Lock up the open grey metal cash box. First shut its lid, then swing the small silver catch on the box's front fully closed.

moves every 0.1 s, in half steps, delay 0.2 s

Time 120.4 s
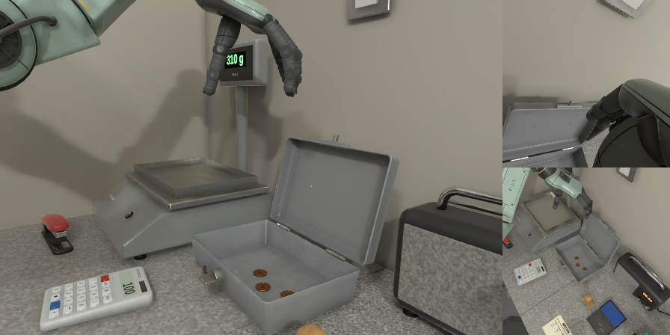C513 R495498402500600500598500478115t519487648i527625649m505626650r484626645e423488345

hold
R503502494500496498500t500503501i500496501m500496500r500496500
R507504487501488494500t500507501i500493501m500493500r500493500
R512508478503480492500t500510501i500490501m500490500r500490500
R517514470503474490500t500511500i500490500m500489500r500489500
R520516465503470488500t500511500i500490500m500489500r500489500
R520518465502468486500t500511500i500490500m500489500r500489500
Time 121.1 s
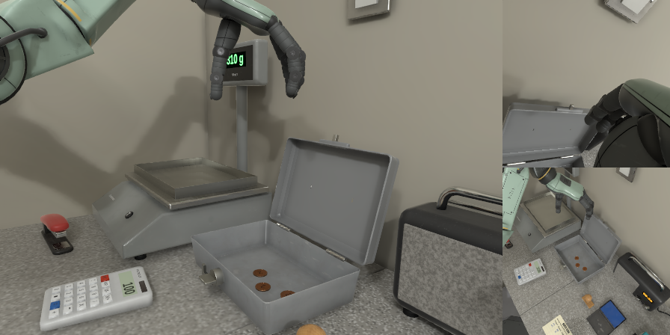C513 R497500399505600501599495490102t520496649i527616650m505617650r484618645e422492341

R520518467502468486500t500511500i500490500m500489500r500489500
R521520471502470486500t500511500i500490500m500489500r500489500
R521522473503470488500t500511500i500490500m500489500r500489500
R523524473503470488500t500499500i500501500m500499500r500495500
R523526475502470486500t500507500i500496500m500498500r500496500
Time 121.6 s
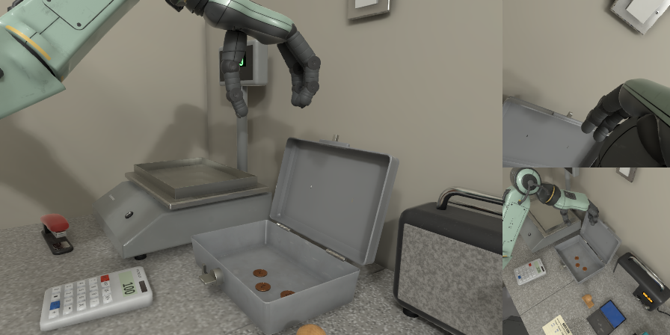C513 R503505390517598506596482520069t520512649i527600650m505600650r484600645e419504327

R523528475504470485500t500499500m500498500
R520524480505474489500t500504500i500496500m500495500r500497500
R516518486503480492500t500503500i500496500m500496500
R511510493501488494500t500511499i500494499
Rt500501500i500498500
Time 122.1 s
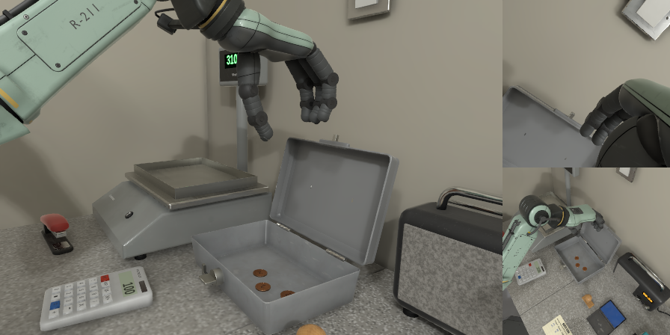C513 R510511384526596514585471544059t520517649i527595650m505595650r484594645e416511313

R500500500t500501500i500499500m500499500
Rt500496500i500502500
hold
R511504505502500496500t500499500
R528512515507500489500
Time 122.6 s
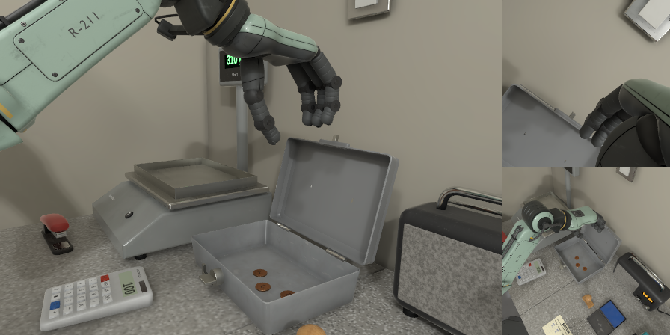C513 R511512384527595515583469547053t519520649i527592650m505593650r484593645e416512311

R543520521510500485500
R553524526512498480500
R554524528512498478500
R547524527512500480500
R539530524512500482500
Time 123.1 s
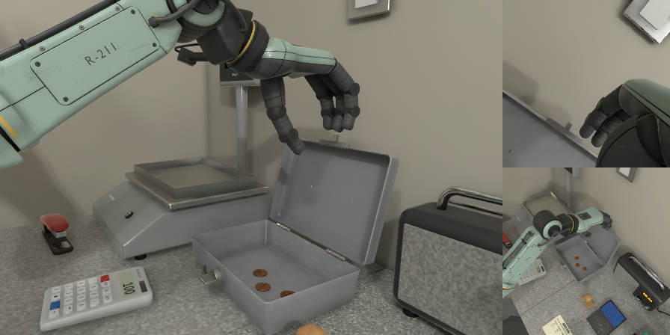C513 R521516389538590522577456545054t519520649i527593650m505592650r484593645e416512310

R533538520510500485500
R520538512507500489500
R502526502505500491500
R483510490505500493500
R467496480505500493500
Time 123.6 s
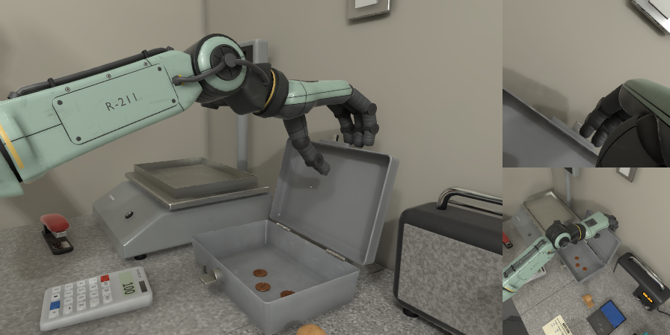C513 R531525395550582529571443541054t519520649i527593650m505592650r484593645e417512310

R454490471505500491500
R444492466505500489500
R439496465507500489500i500498500
R437500463507500489500
R439506463507500489500
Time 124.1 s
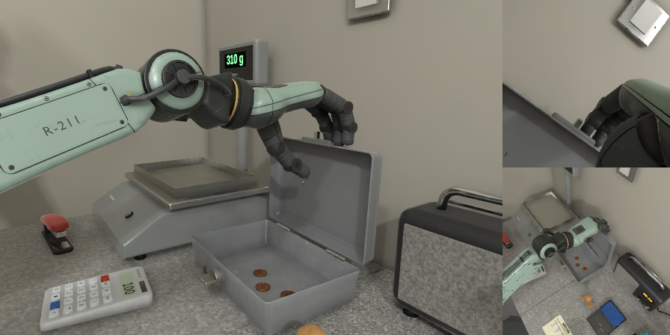C513 R519524388556576533566435538054t519520649i527594650m505592650r484593645e406518303

R444512466507500491500
R457514475503500494500
R472510483501500494500
R478510486502500496500
R478514486504500498500i500501500
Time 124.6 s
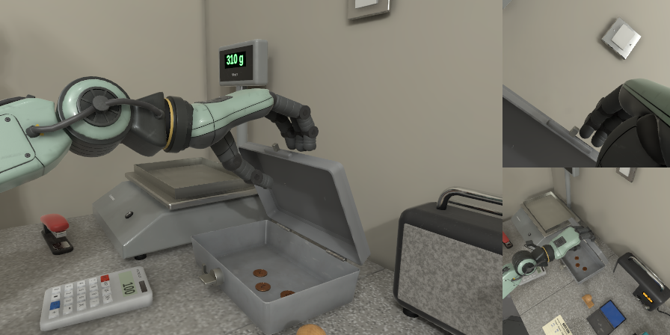C513 R505525379563569536560428535054t519520649i527592650m505592650r484593645e389523290

R476518485
R470528481t500502500
R470540481
R472550483498500502500t500503500
R474556485497500504500
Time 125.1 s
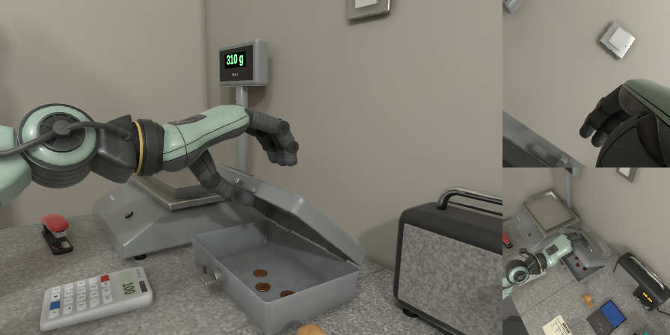C513 R498530376564567538558426534056t519518649i527593650m505592650r484593645e382524284

R478556488
R483554490498500504500
R487548492497500504500t500503499
R489542493497500504500t500504499
R491534495498500504500
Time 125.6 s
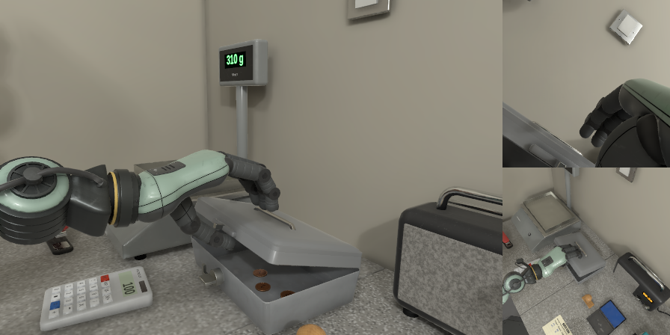C513 R492545372562569537560428535055t519518649i527593650m505592650r484593645e376524279

R494528497498500502500
R494522497
R494522497
R496524497t500502500
R496518498
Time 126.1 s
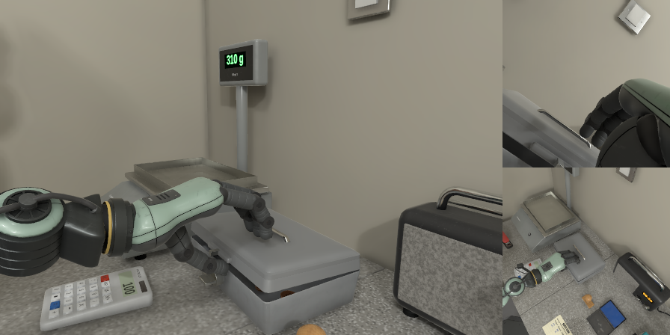C513 R489554370560572535562430536054t519520648i527593650m505592650r484593645e375524278

hold
Rt500499500
R500502500
hold
Rt500499500
R498494502t500495500i500503500m500504500r500504500
R497484506t500492500i500507500m500507500r500507500
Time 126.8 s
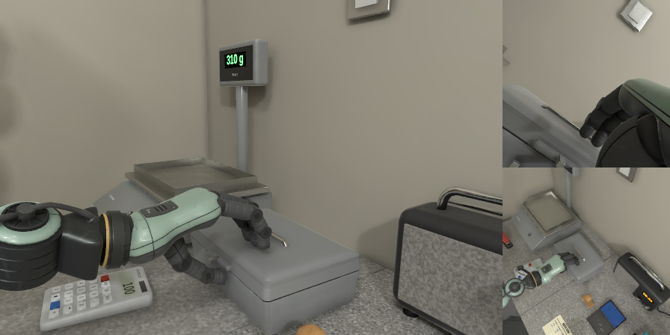C513 R488558370560572535562430536053t519520648i527593650m505592650r484593645e375524278

R491486509t500489500i500510500m500510500r500510500
R485496512
R487508510
R494518503
R498522500
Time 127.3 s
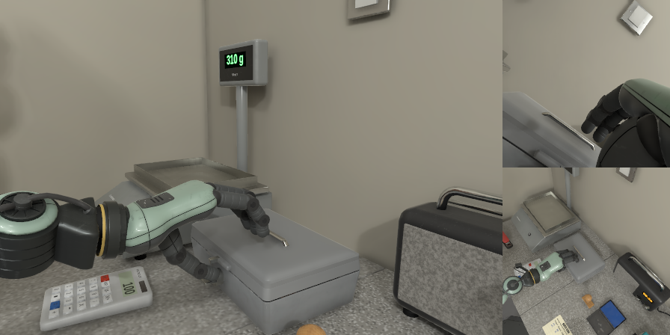C513 R487556372560572535562430536072t519510648i527602650m505602650r484602646e375524278

R500522502t501497501
R496508497
R489488489t502498501
R479474496
R471468514t501500500
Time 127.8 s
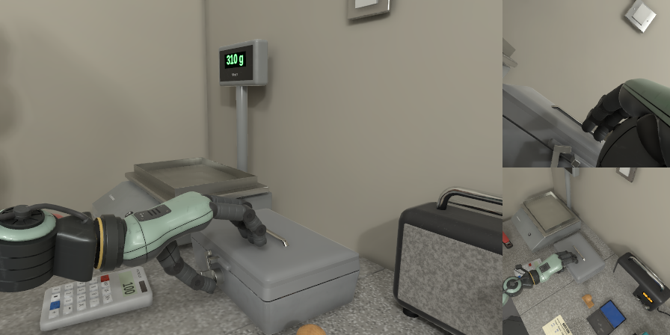C513 R486560372560572535562430536074t518510649i527603650m505603650r484603645e375524278

R472478536
R478498555
R489514558
R497524545
R509520525
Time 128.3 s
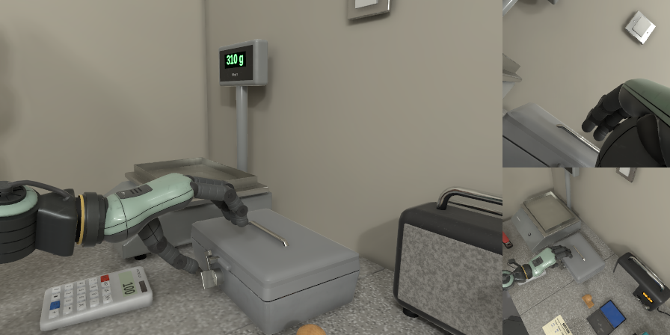C513 R479555379560572535562430536075t520509649i527603650m505603650r484604645e375524277

R519508504
R519496490
R514486484
R512482480
R512482478
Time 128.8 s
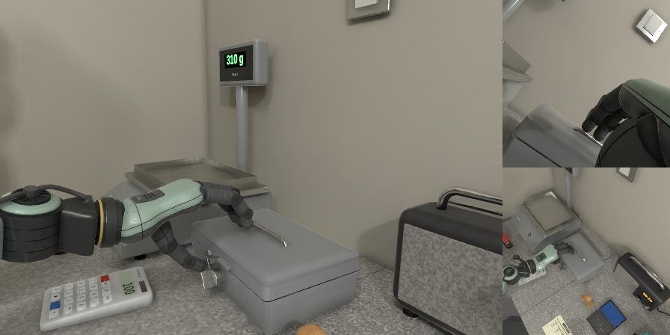C513 R482558384560572535562430536075t520509649i527603650m505603650r484604645e379524282

R510488483t499501500
Rt498501499
R502498498500500500500t497501499
Rt496501499
hold
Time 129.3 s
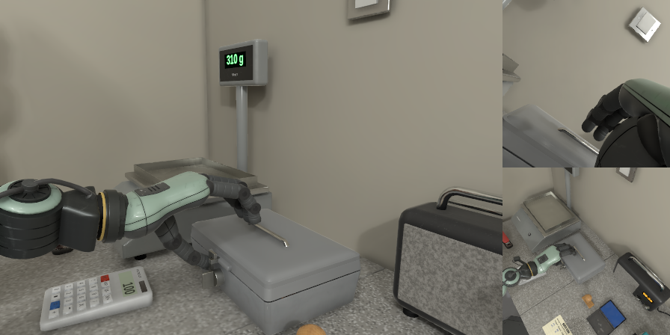C513 R484555380560572535562430536075t522509649i527603650m505603650r484604645e378524280

Rt496501500
R493494495498500502500t496497500i500503500m500504500r500504500
R479484490495500507500t497493500i500507500m500507500r500507500
R467474480493500511500t498488500i500510500m500510500r500510500
R464466470493500513500t501488500i500511500m500511500r500511500
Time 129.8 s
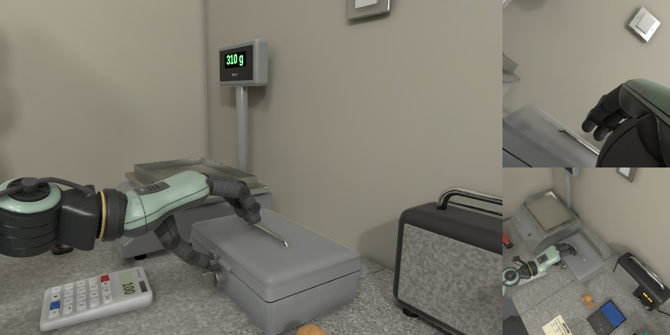C513 R484554379560572535563431536076t519508648i527604650m505603650r484604645e377524280

R464462466492500513500t502489500i500511500m500511500r500511500
R465458458490500515500t502491500i500510500m500511500r500510500
R465450444488500520500t502492499i500508499m500509500r500508500
R467450442488498520500t501495499r500506500
R474458449490498515500
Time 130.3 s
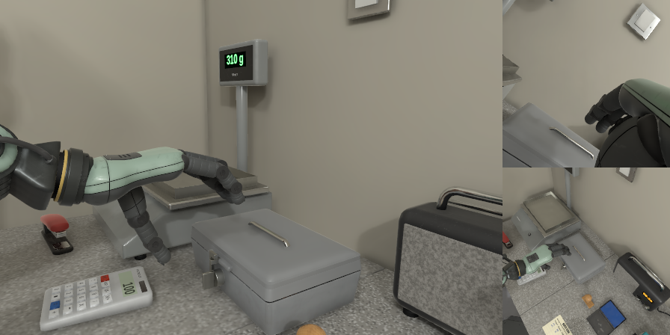C513 R474545371550582529571442541110t519492648i527621650m505620650r484621646e371523272

R484472466493500511500
R496488484
hold
hold
hold
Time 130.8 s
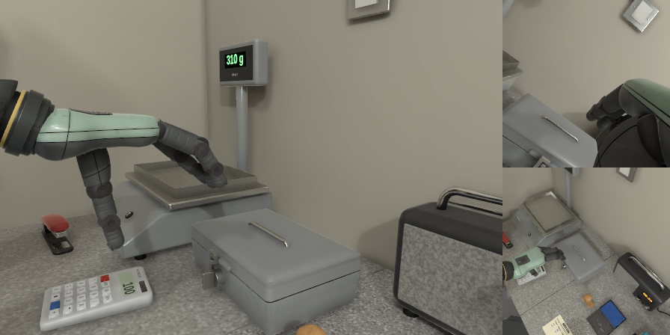C513 R467536359539589524577454545115t520487647i527625649m505625650r484627646e366522269

hold
hold
hold
R502500500
hold
hold
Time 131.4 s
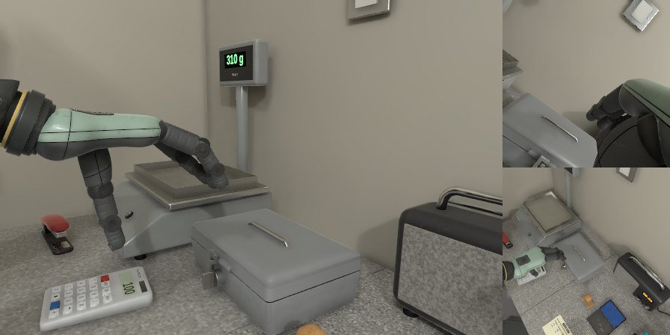C513 R467536359539589523577454545115t520487647i527625649m505625650r484627646e366522269

hold
hold
hold
hold
hold
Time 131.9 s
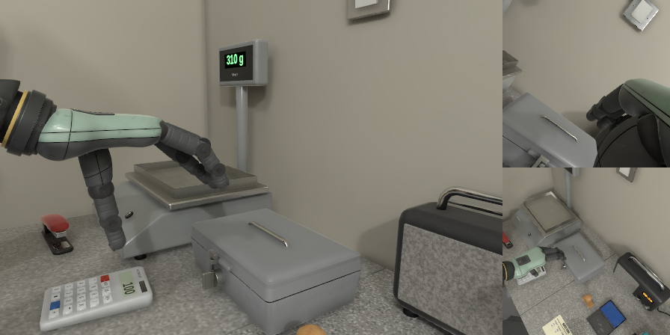C513 R467536359539589523577454545115t520487647i527625649m505625650r484627646e366522269

hold
hold
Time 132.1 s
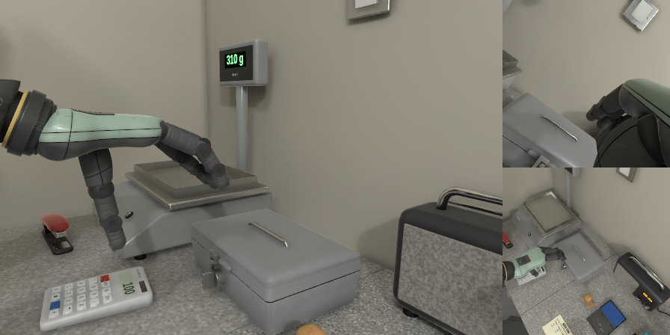C513 R467536359539589523577454545115t520487647i527625649m505625650r484627646e366522269

hold
hold
hold
hold
hold
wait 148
done
